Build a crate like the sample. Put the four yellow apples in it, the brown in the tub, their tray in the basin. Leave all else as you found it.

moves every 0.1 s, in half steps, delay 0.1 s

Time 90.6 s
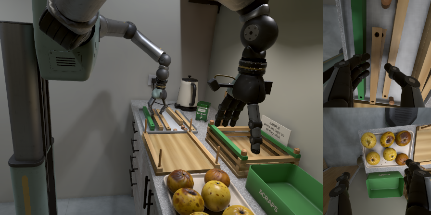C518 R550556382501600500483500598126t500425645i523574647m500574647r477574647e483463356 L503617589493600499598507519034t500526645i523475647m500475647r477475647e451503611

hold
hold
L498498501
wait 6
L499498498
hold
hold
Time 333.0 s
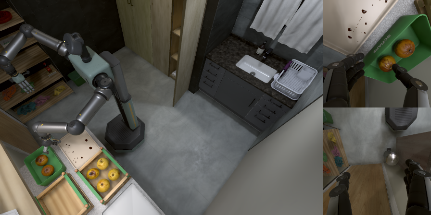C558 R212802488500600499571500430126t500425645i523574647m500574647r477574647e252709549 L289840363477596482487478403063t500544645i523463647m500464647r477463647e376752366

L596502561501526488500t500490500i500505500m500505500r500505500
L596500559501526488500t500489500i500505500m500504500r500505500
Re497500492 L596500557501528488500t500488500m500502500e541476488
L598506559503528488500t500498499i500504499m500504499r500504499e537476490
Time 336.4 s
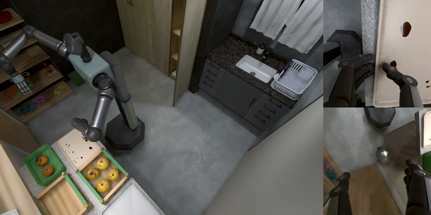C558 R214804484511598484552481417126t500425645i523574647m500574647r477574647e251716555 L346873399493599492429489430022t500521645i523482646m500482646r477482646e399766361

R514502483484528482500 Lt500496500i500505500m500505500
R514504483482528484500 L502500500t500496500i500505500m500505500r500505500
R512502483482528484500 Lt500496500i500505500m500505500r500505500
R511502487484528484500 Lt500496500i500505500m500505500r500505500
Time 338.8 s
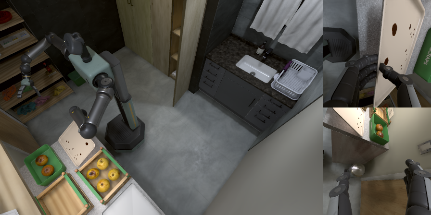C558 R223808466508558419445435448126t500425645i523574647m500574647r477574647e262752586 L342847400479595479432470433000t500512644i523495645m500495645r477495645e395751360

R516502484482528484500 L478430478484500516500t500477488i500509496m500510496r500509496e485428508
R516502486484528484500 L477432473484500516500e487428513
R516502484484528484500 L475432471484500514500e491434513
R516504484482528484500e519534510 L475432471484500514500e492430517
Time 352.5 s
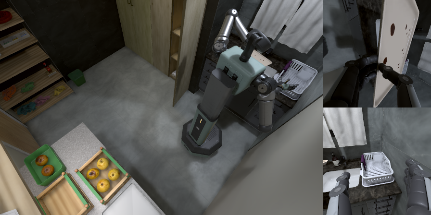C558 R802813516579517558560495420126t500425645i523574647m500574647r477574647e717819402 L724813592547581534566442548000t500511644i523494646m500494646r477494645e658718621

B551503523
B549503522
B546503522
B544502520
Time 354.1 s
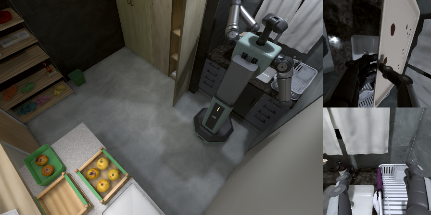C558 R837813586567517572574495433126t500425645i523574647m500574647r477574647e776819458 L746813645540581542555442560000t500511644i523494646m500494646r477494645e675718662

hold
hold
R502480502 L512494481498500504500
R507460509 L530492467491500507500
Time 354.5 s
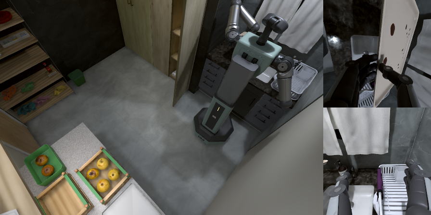C558 R837813586567517572574495433126t500425645i523574647m500574647r477574647e776819459 L746813646540581543555442560000t500511644i523494646m500494646r477494645e676718662

R515438514 L543492458489502511500
R518422516 L546492451487502513500
R516416518 L546490449487502513500
R512416517e561482533 L546488449487502513500e557486472
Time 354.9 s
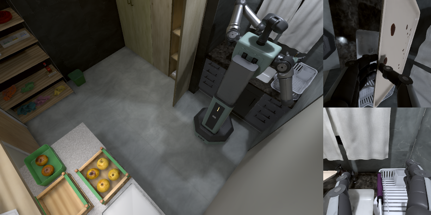C558 R840801589567517572574495433126t500425645i523574647m500574647r477574647e783819463 L754812637533588535560452564000t500511644i523494646m500494646r477494645e686715658

R509432513 L544490448487502513500
R505454507 L544490448487502513500
R502474504 L544490448487502513500e552480461
L544490450487500513500e551474455
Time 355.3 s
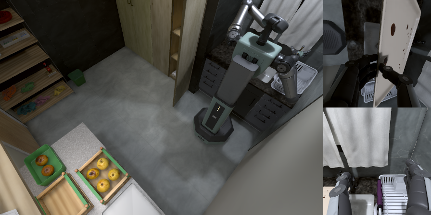C558 R843787592567517572574495433126t500425645i523574647m500574647r477574647e793815469 L764811626524594525565466568000t500511644i523494646m500494646r477494645e698713653

L539490458489500511500e544490467
L532492463489502507500e535502476
L516496480494502503500
hold
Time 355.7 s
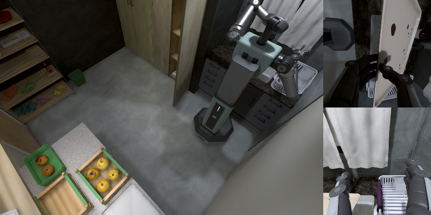C558 R844785592567517572574495433126t500425645i523574647m500574647r477574647e794815469 L773809616516597516568477570000t500511643i523494646m500494646r477494645e708710645

L494496501
R494498499
hold
hold
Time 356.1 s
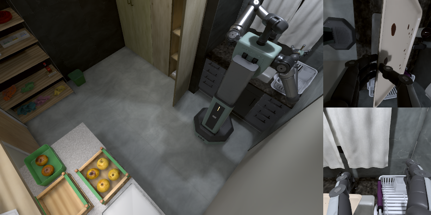C558 R843786593567517572574495433126t500425645i523574647m500574647r477574647e794815469 L774809615514598514568480570000t500511643i523494646m500494646r477494645e708710644

R498500500 L498500500
R496508500e502510504 L498508500e504512498
R496518500e502520504 L496518500e502522498
R496528500e504532504 L496528500e502532498
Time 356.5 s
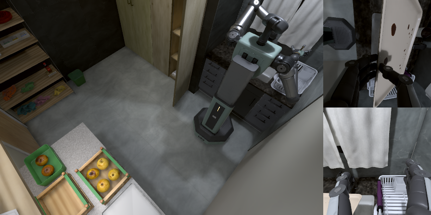C558 R844786592567517572574495433126t500425645i523574647m500574647r477574647e794815469 L774809615515598514568480570000t500511643i523494646m500494646r477494645e709711644

R496536500e504538504 L496534500e502540500
R496546500e500546504 L496544500e504548500
R496550500e494548503 L498552500e506550501
R496546500e496546504 L496548500e504546500
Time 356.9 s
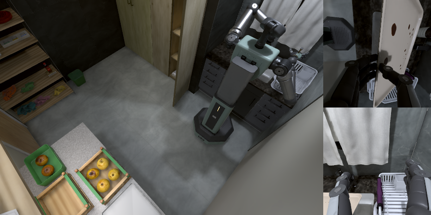C558 R843795592567517572574495433126t500425645i523574647m500574647r477574647e794824469 L774818615514598514568480570000t500511643i523494646m500494646r477494645e709719644

R496544500e500542504 L496542502e502544500
R496542500e502542502 L496538502t500474483i500510496m500508498r500508498e502542500
R496538500e504542504 L496536500e502542498
R496538500e504542504 L496538500e502542498
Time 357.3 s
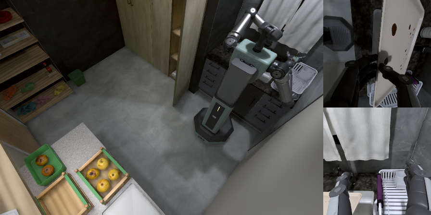C558 R843806592567517572574495433126t500425645i523574647m500574647r477574647e793833469 L774829615515598514568480570000t500511643i523494646m500494646r477493645e709729645

R496540500e502542504 L496540500e502542498
R496540500e500542504 L496540500e502544500
R496538500e502542504 L496538500e502542500
R496536500e504540504 L498536500e502540498
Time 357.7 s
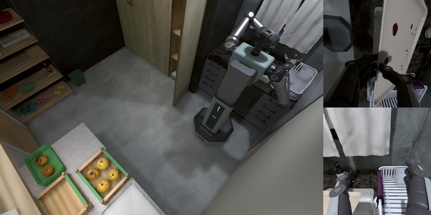C558 R843815592567517572574495433126t500425645i523574647m500574647r477574647e793843469 L774838615514598514568480570000t500510643i523494646m500494646r477493646e709738645

R496540500e502542502 L498538500e502542498
R498542500e502544502 L496540500e502544500
R498538500e504542504 L496538500e502542500
R496538500e502540504 L496538500e502542498
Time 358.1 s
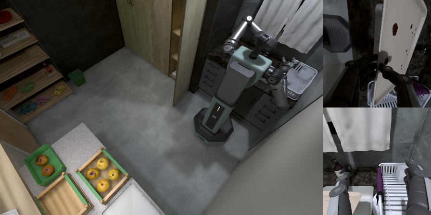C558 R843824592567517572574495433126t500425645i523574647m500574647r477574647e793852469 L774847615514598514568480570000t500510643i523494646m500494646r477493646e709748645

R496540500e502542502 L496540500e502542498
R496540500e502542504 L496540500t500475484i500509496m500509497r500509496e502544498
R496536500e504542504 L498536500e502542498
R496536500e504540504 L498534500e500540498
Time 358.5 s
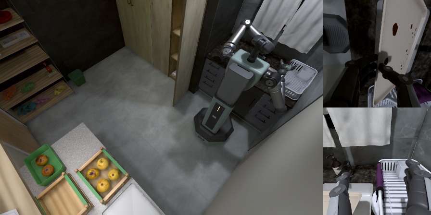C558 R843833592567517572574495433126t500425645i523574647m500574647r477574647e793861469 L774856615514598514568480570000t500510643i523494646m500494646r477493646e709757644

R498530500e508538505 L498530500e500536498
R496522500e510532505 L496524500e498532498
R496510500e506518505 L496510500e500518500
Re502506504
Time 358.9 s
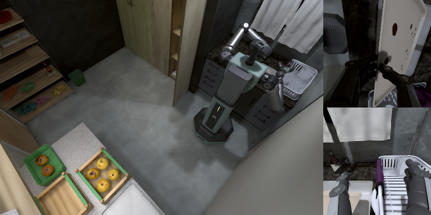C558 R843840592567517572574495433126t500425645i523574647m500574647r477574647e794869469 L774864615514598514568480570000t500511643i523494646m500494646r477494646e709764644

L498498500
hold
hold
L500504504
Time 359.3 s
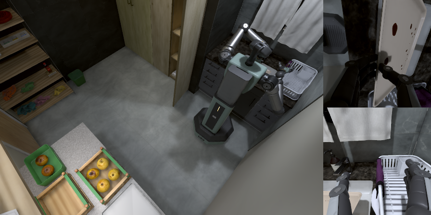C558 R843840592567517572574495433126t500425645i523574647m500574647r477574647e794870469 L774864615515598514568480570000t500511643i523494646m500494646r477494646e709765644

L503512508
L510522515500498500500
L518532522
L523540527500500500500
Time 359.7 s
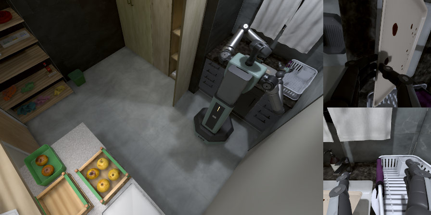C558 R843840592567517572574495433126t500425645i523574647m500574647r477574647e794870469 L776867617514598514568480571000t500510643i523494646m500494646r477494646e710767645

L527546531
L527550533500500502500
L527548531
L527548531498500500500
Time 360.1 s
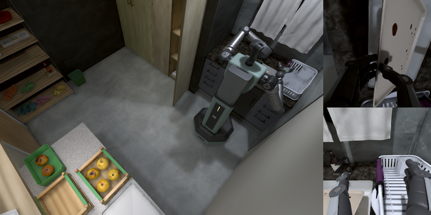C558 R843840592567517572574495433126t500425645i523574647m500574647r477574647e794870469 L782877624512598513568482571000t500510643i523494646m500494646r477494646e714775645

L527548531498500500500e523534494
L523544529498500502500
L520536522
L512526515
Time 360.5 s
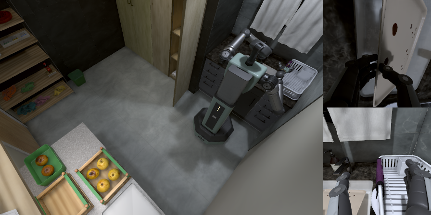C558 R843840592567517572574495433126t500425645i523574647m500574647r477574647e794870469 L787887629511599512569484571000t500510643i523494646m500494646r477494646e719782644

L507512509
L501504506
hold
hold
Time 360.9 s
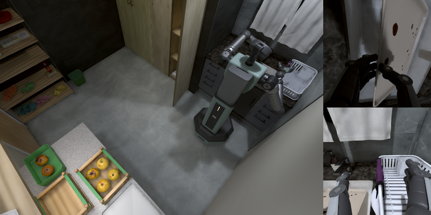C558 R843841592567517572574495433126t500425645i523574647m500574647r477574647e794870469 L790892633510599511569485571000t500510643i523494646m500494646r477494646e720785644

hold
L498502500500500500500t500480488i500506498m500506498r500506498
L498506500498500502500t500484491i500504499m500504499r500504499
L500514500498500502500t500487493i500503499m500503499r500503499
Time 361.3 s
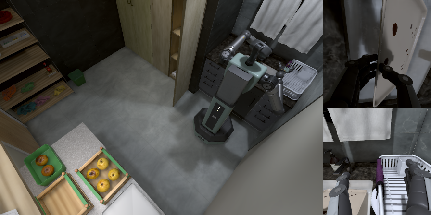C558 R843840592567517572574495433126t500425645i523574647m500574647r477574647e794870469 L790892633510599511569485571000t500511643i523494646m500494646r477494646e720786644

L500522502496500504500t500489494i500502499m500502499r500502499
L498530500493500505500t500490495
L498532498493500507500t500491496i500502500m500502500r500501500
L495532493491500507500t500492497m500502500
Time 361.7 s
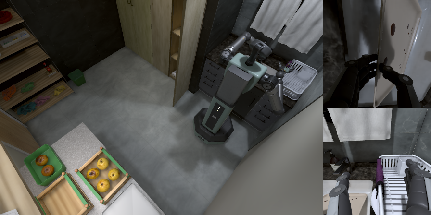C558 R843841592567517572574495433126t500425645i523574647m500574647r477574647e794870469 L791898633506600507569491572001t500511644i523493646m500493646r477493646e722790643

L491532491491500509500t500493497
L489532491489500509500t500494497i500503499
L489532493489500511500t500495498r500502499
L487534493489500511500t500496498
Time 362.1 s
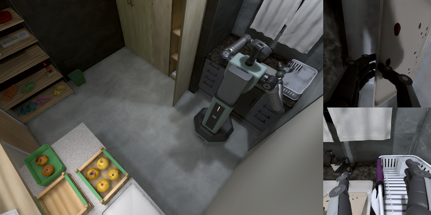C558 R843840592567517572574495433126t500425645i523574647m500574647r477574647e794870469 L789905631499600499569501572000t500510643i523491647m500492647r477492647e725796641

L489534493489500511500
L489534493489500511500
L491534493489500511500
L491534493489500511500t500497499
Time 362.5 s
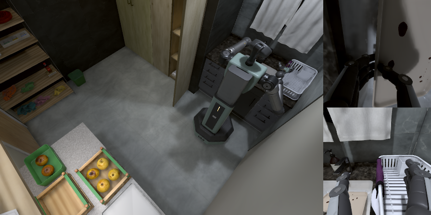C558 R843841592567517572574495433126t500425645i523574647m500574647r477574647e794870469 L787913629491599491569513571000t500509643i523491647m500491647r477491647e728803638

L491536493489500511500
L493532493489500509500
L492526495491500509500
L492518495
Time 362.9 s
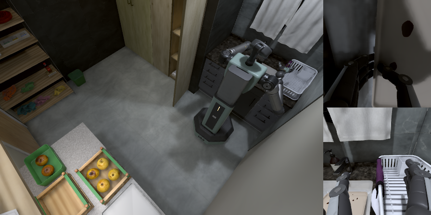C558 R843840592567517572574495433126t500425645i523574647m500574647r477574647e794870469 L786919628484597483568523570002t500509642i523489648m500489648r477489648e732811632

L494512497496500504500t500500501i500507497m500507497r500507497
hold
hold
hold
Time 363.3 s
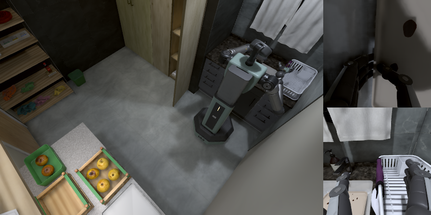C558 R843841592567517572574495433126t500425645i523574647m500574647r477574647e794870469 L785923627481596480567528569002t500508642i523488649m500488649r477488648e734814629

L496500500498500502500i500504498m500504498r500504498
Lt500499500i500499500m500499500r500499500
Lt500501500
hold
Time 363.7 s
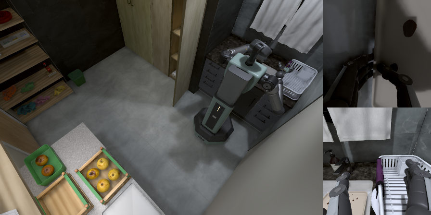C558 R843840592567517572574495433126t500425645i523574647m500574647r477574647e794870469 L785923627481596479567528569003t500508641i523487649m500488649r477487648e734815628

Lt500503500i500500499m500500499r500500499
Li500499499m500499499r500499499
Lt500507501i500495499m500495499r500495499
Lt500514503i500491498m500491498r500491499
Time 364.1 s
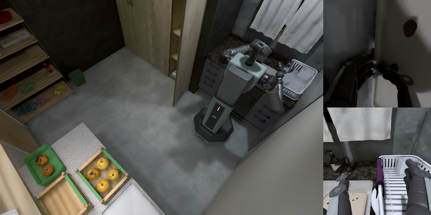C558 R843840592567517572574495433126t500425645i523574647m500574647r477574647e794870469 L785924627480596479566529569006t500510641i523485649m500486649r477485648e735815628

Lt500514503i500493498m500493498r500494499
Lt500509503i500497499m500497499r500498499
Lt500503502i500499500
R496498500
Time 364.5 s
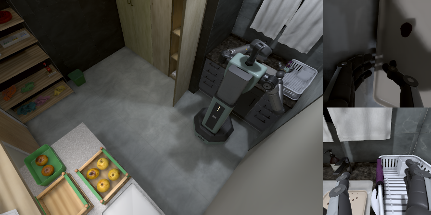C558 R843841592567517572574495433126t500425645i523574647m500574647r477574647e794870469 L785923628480596479566529569024t500522644i523480646m500480647r477481647e735815628

Lt500499500i500500501
L496498498t500499500i500499500
L498498500i500499500m500499500
L500498502i500500499
